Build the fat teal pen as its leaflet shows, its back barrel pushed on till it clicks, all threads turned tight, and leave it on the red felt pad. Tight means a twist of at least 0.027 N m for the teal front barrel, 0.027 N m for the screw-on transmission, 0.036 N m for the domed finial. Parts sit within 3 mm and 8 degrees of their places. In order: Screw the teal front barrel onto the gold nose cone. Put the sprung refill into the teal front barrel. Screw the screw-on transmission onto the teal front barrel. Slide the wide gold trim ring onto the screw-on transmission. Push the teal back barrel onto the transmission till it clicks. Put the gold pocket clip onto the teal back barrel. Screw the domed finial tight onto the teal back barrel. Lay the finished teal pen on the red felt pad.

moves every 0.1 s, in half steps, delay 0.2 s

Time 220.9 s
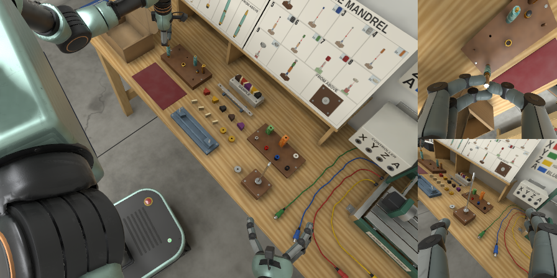C564 R554684279534536587590462480126t500425646i512574647m488574647e485614188 L470705456498600503489503401000t500508631i512489632m488501628e412644402

L500502506498606504500
L502502504498602504500
L502502504496604504500
L502502502496606504500
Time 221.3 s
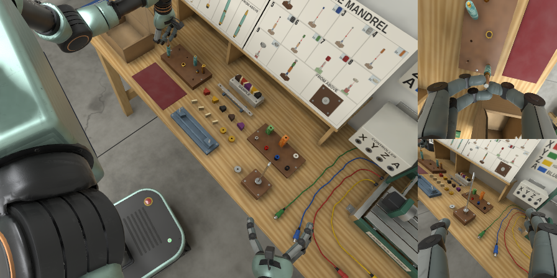C564 R554684279534536587590462480126t500425646i512574647m488574647e485614188 L471706457498600503419500441000t500508631i512489632m488501628e413644402

L502502502498596502500
L500502500500562502500
hold
hold
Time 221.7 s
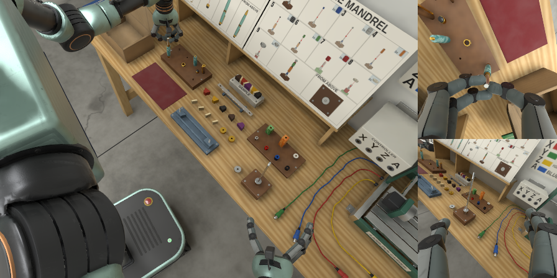C564 R554684279534536587590462480126t500425646i512574647m488574647e485614188 L471706458498600503400498493000t500508631i512489632m488501628e414643403

hold
L498496500
L498490500
L498490500
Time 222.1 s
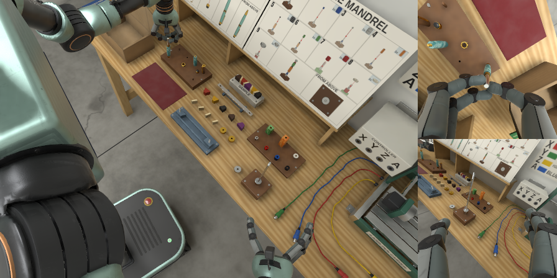C564 R554684279534536587590462480126t500425646i512574647m488574647e485614188 L471705458497600503400498493000t500508631i512490632m488501628e414643403

hold
hold
hold
hold
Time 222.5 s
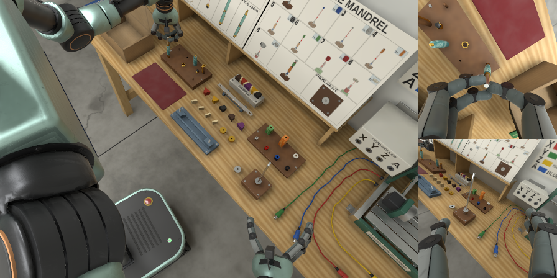C564 R554684279534536587590462480126t500425646i512574647m488574647e485614188 L471704458497600503400498493000t500508631i512490632m488501628e413643403

L496498500500458498500
L494498498502418496500
L492498497502398496500
L492498497502398496500
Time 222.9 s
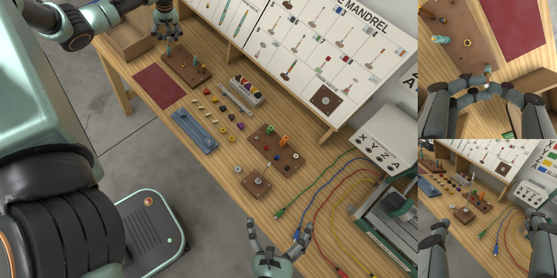C564 R554684279534536587590462480126t500425646i512574647m488574647e485614188 L471705457498600503410499456000t500508631i512489632m488501628e413643403

L494498496502398498500
L494498494502396498500
L496498494502398496500
L496500494502404496500
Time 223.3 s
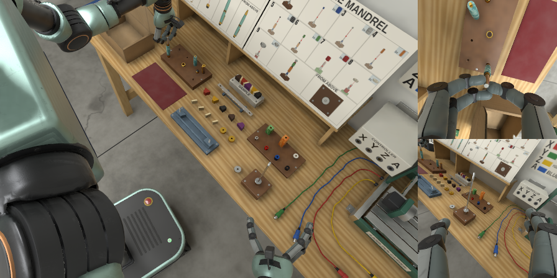C564 R554684279534536587590462480126t500425646i512574647m488574647e485614188 L470704457497600503456501410000t500508631i512489632m488501628e412644402

L496504496502438498500
L498508498500486500500
L498506502500540500500
L498502504498582502500
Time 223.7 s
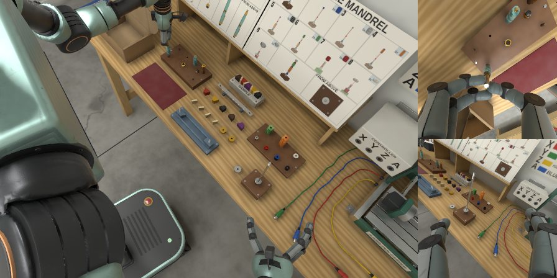C564 R554684279534536587590462480126t500425646i512574647m488574647e485614188 L470705456497600503498503400000t500508631i512489632m488501628e412644402

L498502506498602504500
L502500506498606504500
L502500504498606504500
L502502504496606504500
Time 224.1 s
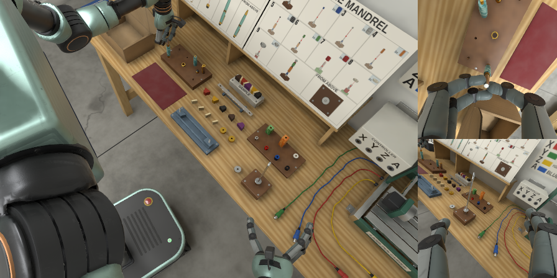C564 R554684279534536587590462480126t500425646i512574647m488574647e485614188 L470706457497600503437501422000t500508631i512489632m488501628e412644402

L502502502496606504500
L502500500498600502500
L500496500498564502500
L498492500500518500500
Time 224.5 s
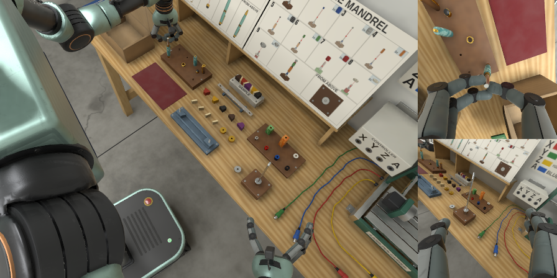C564 R554684279534536587590462480126t500425646i512574647m488574647e485614188 L471706458498600503401498486000t500508631i512489632m488501628e414643403

L498490500502460498500
L494490500502418498500
L492494497502400498500
L492498495502396496500
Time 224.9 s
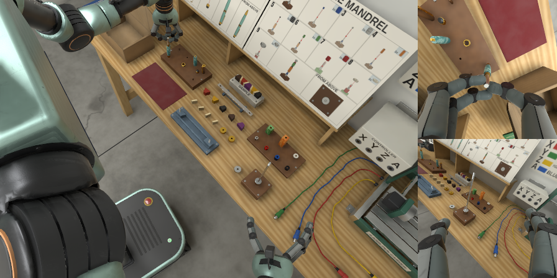C564 R554684279534536587590462480126t500425646i512574647m488574647e485614188 L471705458497600503406498467000t500508631i512489632m488501628e413643403

L494500496502394496500
L494498496502394496500
L496498494502394496500
L496500494502400498500
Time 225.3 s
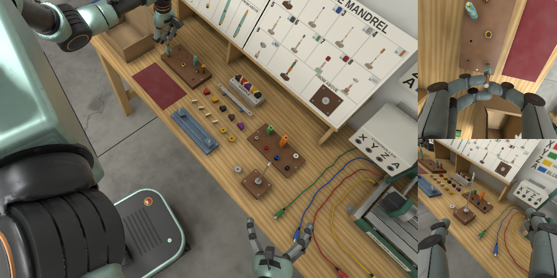C564 R554684279534536587590462480126t500425646i512574647m488574647e485614188 L470704457498600503463502407000t500508631i512489632m488501628e412644403

L498504494502438498500
L498508498502482500500
L498506502500538500500
L498502504498582502500
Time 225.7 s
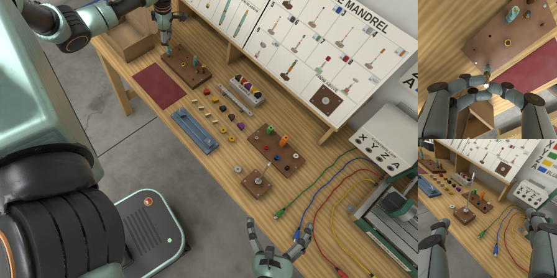C564 R554684279534536587590462480126t500425646i512574647m488574647e485614188 L470705456497600503498503400000t500508631i512489632m488501628e411644402

L498502506498602504500
L500502506498604504500
L502502504496606504500
L502502502496608504500
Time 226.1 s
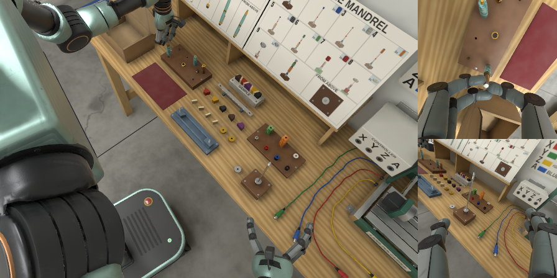C564 R554684279534536587590462480126t500425646i512574647m488574647e485614188 L470706457498600503438501422000t500508631i512489632m488501628e412644402

L502502502498608504500
L502502502498598502500
L500502502498564502500
hold
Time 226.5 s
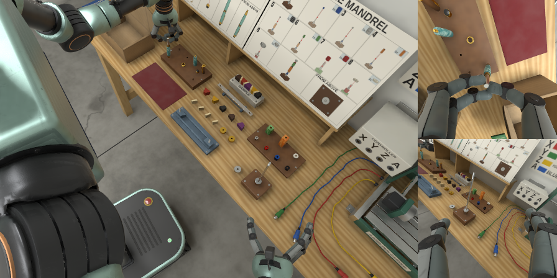C564 R554684279534536587590462480126t500425646i512574647m488574647e485614188 L471706458498600503401498486000t500508631i512489632m488501628e414643403

L498502500
hold
Lt500489492i500515492m500505497
Lt500496498i500505498m500502499
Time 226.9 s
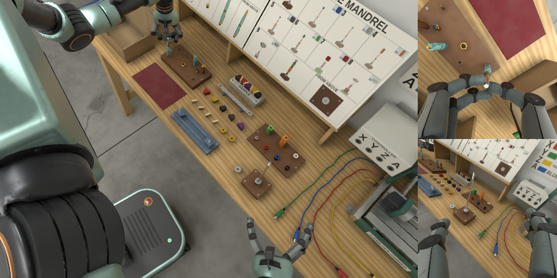C564 R554684279534536587590462480126t500425646i512574647m488574647e485614188 L472706458498600503400498497000t500508631i512489632m488501628e414643403

L496500500t500501500i500499500m500499500
Lt500502500i500498500m500498500
Lt500504500i500496500m500496500
Lt500505500i500495500m500495500
Lt500506499i500494499m500488501
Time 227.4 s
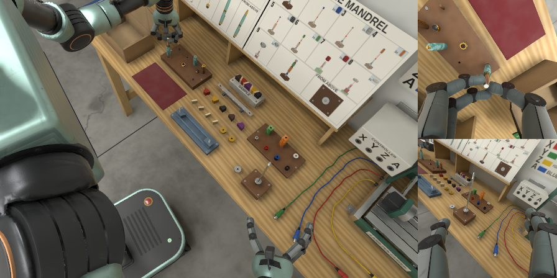C564 R554684279534536587590462480126t500425646i512574647m488574647e485614188 L471706458497600503400497497001t500511631i512487632m488498628e414643403

Lt500504499i500498499m500489502
Li500501499
Lm500496501
L500494498t500503500i500499500m500495501
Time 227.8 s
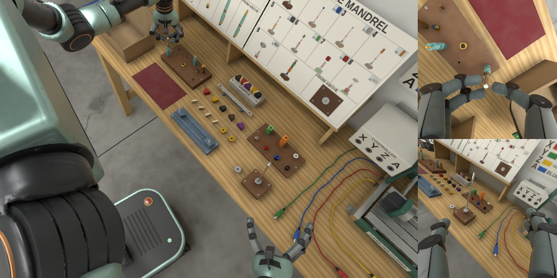C564 R554684279534536587590462480126t500425646i512574647m488574647e485614188 L471706458497600503400497497013t500516630i512484631m488488630e414643403

L500478498t500505500i500495500m500493501
L502462496500498500500m500494500
L507468492500486500500
L511484489500472498500
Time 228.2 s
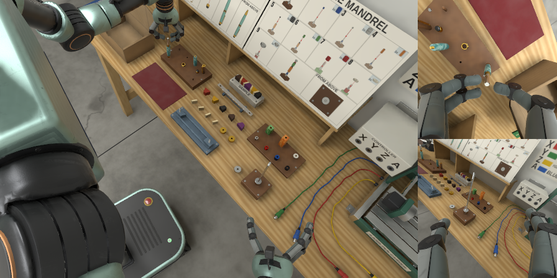C564 R554684279534536587590462480126t500425646i512574647m488574647e485614188 L472701457497600503400498495022t500520630i512480631m488481631e413643403

L515494485500464498500
L515496483500462498500
L517496483498464498500
L515498483498464498500
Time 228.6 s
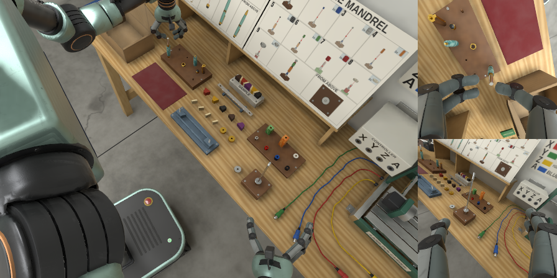C564 R554684279534536587590462480126t500425646i512574647m488574647e485614188 L475700455498600503404499473024t500521630i512480631m488480630e415644402

L515498483500464500500
L515498483500462498500
L517496483500462498500
L515496483498464498500
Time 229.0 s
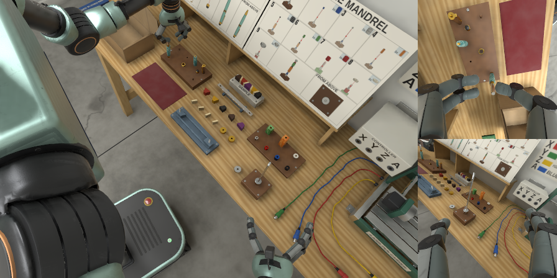C564 R554684279534536587590462480126t500425646i512574647m488574647e485614188 L479699451498600501414499448024t500521630i512480631m488480630e418644400

L517496483498464498500
L515498483500464498500
L515498483500462498500
L515502483500464498500
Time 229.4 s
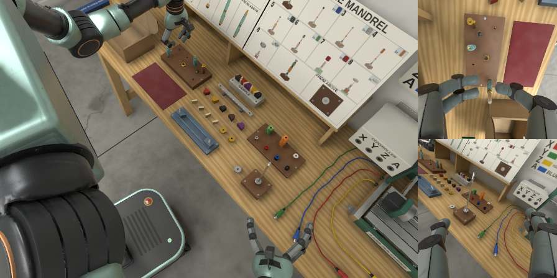C564 R554684279534536587590462480126t500425646i512574647m488574647e485614188 L483699448499600501431500427024t500521630i512480631m488480630e421645398

L513516485500470500500
L509536489498476500500
L504566494
L500586500500496498500
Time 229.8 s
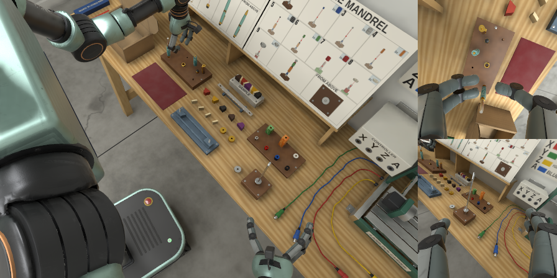C564 R554684279534536587590462480126t500425646i512574647m488574647e485614188 L486703444500600500450500414024t500521630i512480631m488480630e423646395

L498580500
L498556500
L498528500
hold
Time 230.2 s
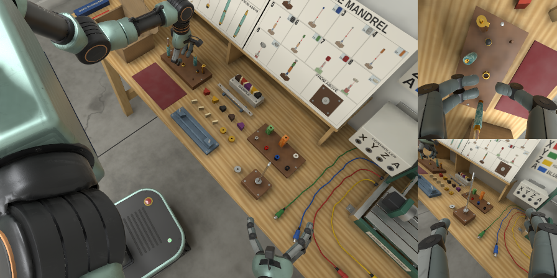C564 R554684279534536587590462480126t500425646i512574647m488574647e485614188 L486719444500600500451500413024t500521630i512480631m488480630e426646394

hold
hold
L496510500t500497500i500503500m500503500
L496522500t500496499i500502499m500501500
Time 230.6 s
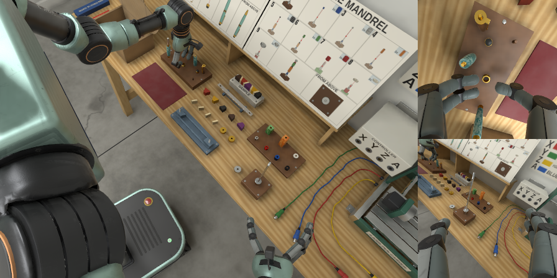C564 R554684279534536587590462480126t500425646i512574647m488574647e485614188 L486720444500600500451500413024t500521630i512480631m488480630e426646394

L496526500t500498500i500503500m500503501
L496522500t500499499i500501499m500501500
L498518500t500497499i500502499m500502499
L498514500t500501500i500501500
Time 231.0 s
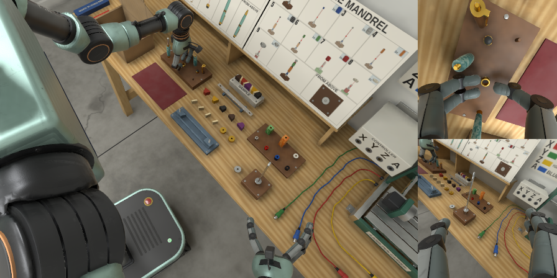C564 R554684279534536587590462480126t500425646i512574647m488574647e485614188 L486726444500600500451500413018t500517629i512482630m488482631e428645394

L498508500m500501500
Lt500502501m500500501
hold
hold
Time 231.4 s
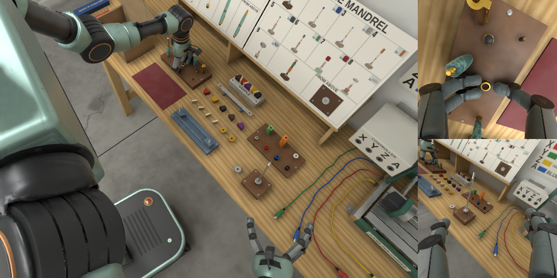C564 R554684279534536587590462480126t500425646i512574647m488574647e485614188 L486727444500600500451500413017t500518629i512483630m488484630e429645394

Lt500495500i500504500m500505500
L498500500
Li500505500
Lt500497500i500505500m500504500
Lt500502500m500504500
Li500499500m500505500
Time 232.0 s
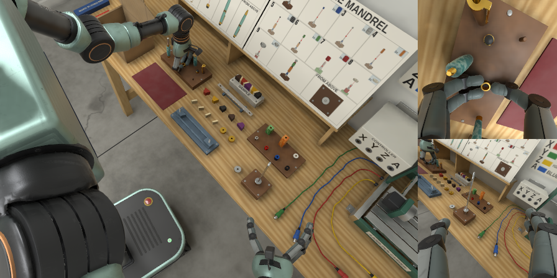C564 R554684279534536587590462480126t500425646i512574647m488574647e485614188 L486727444500600500451500413009t500513629i512487630m488488630e429645394

Lt500500499i500500499m500500499
Lt500496498i500501499m500499499
Lt500495498i500503499m500500499
hold
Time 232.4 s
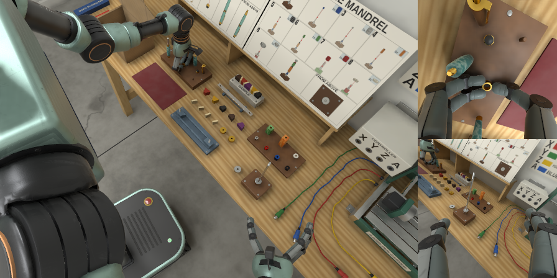C564 R554684279534536587590462480126t500425646i512574647m488574647e485614188 L486727444500600500451500413008t500515629i512488630m488491630e429645394

Lt500498500
Lt500498500m500502500
Li500503499
Lt500497499
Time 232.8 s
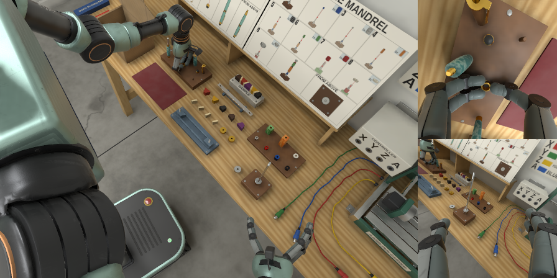C564 R554684279534536587590462480126t500425646i512574647m488574647e485614188 L486727444500600500451500413007t500513628i512489630m488490630e429645394

Lt500496498i500504499m500503499
L496492500
L496478502t500496498i500505498
L492460505500504500500t500496498m500504498
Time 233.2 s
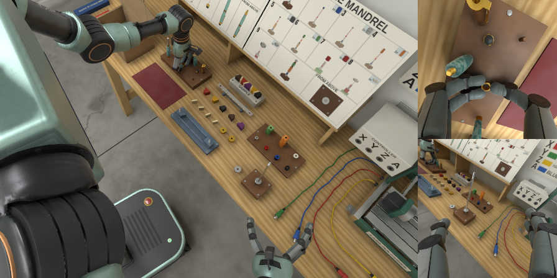C564 R554684279534536587590462480126t500425646i512574647m488574647e485614188 L486727444500600500451500413006t500512629i512489631m488490630e428645394

L483446513500512500500
L473432520500520500500
L466418526500526500500
L462412529500530500500
